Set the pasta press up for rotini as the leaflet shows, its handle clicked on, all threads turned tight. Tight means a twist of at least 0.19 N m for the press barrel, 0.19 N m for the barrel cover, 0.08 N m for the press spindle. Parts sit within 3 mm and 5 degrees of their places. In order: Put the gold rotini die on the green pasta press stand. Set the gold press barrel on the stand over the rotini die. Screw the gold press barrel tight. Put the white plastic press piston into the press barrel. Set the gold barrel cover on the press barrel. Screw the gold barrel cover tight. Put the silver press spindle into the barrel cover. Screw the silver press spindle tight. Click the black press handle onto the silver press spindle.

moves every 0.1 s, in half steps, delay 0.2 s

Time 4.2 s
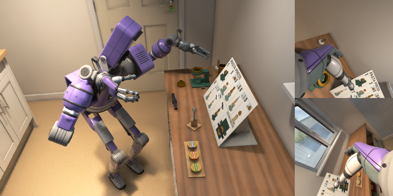C537 R471654472598514514513514402096t515488623i521606624m504606625r487607622e385696450 L566699612547509412422457454096t515512623i521394624m504394625r487393622e471735660

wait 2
R500502496506500498500
R500504489513502495500
R500506483521504492500
R498510479530506489500
R498514473537508486500e486518503
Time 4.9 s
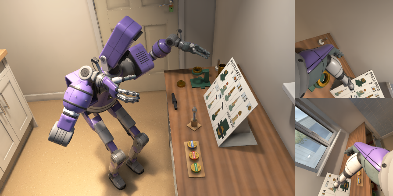C537 R471654470598510514512520403096t515488623i521606624m504606625r487607622e384698450 L566699612547509412422457454096t515512623i521394624m504394625r487393622e471735660

R497518465545512483500e480520503
R494522457550514481500e481526505
R494526451558516478500e479530506
R493532447565518473500e476532509
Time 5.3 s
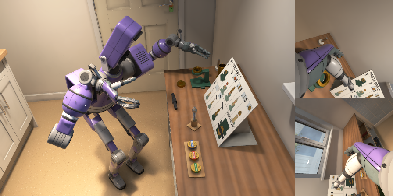C537 R470657462600493506509551415096t515488623i521606624m504606625r487607622e381703451 L566699612547509412422457454096t515512623i521394624m504394625r487393622e471735660

R489540444567522472500e472534511
R483544440571524473500e468532512
R481550439575526471500e467530515
R476558437578532470500e463530516
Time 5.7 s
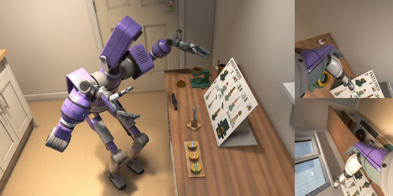C537 R468664450596476486512582444096t515488623i521606624m504606625r487607622e374710453 L566699612547509412422457454096t515512623i521394624m504394625r487393622e471735660

R474564437580536469500e462528517
R471568442580536467500e460524520
R467572448580538467500e461522521
R464572452578540468500e461518521
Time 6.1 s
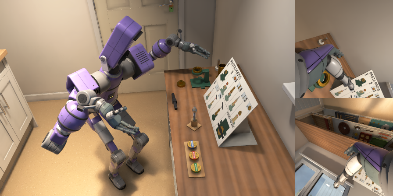C537 R462677435582475448527596495096t515488623i521606624m504606625r487607622e366716457 L566699612547509412422457454096t515512623i521394624m504394625r487393622e471735660

R464574456576542469500e461512521
R464576462574544469500e461508521
R465570471568544472500e465504520
R465566475566542470500e469502520
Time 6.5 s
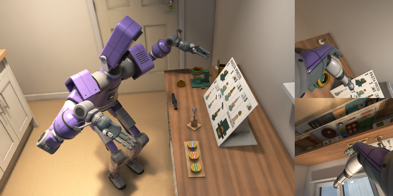C537 R453694423556498417554577535096t515488623i521606624m504606625r487607622e358719462 L566699612547509412422457454096t515512623i521394624m504394625r487393622e471735660

R466562479562542472500e469498519
R468560484558540473500e472496517
R472552489553538475500e476494516
R476546492547536478500e478494515
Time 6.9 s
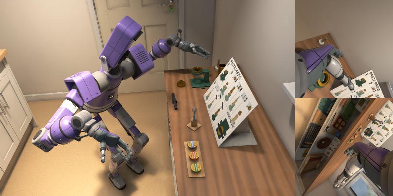C537 R445710418531532410580542542096t515488623i521606624m504606625r487607622e351719466 L566699612547509412422457454096t515512623i521394624m504394625r487393622e471735660

R478540493542534480500e481492512
R481536496537530484500e484492508
R486528497533526485500e486492508
R489522498525520488500e488492507
